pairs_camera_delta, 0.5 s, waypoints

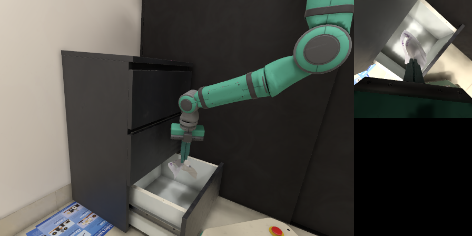R 30 179 819, -8 87 48, 100 7 3, 2. Camera 746, 9 -96 -27

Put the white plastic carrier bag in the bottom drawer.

position x=-11 y=+106 z=+32 rotation rx=-6.0 ry=-1.0 rz=+0.5 grip=-2
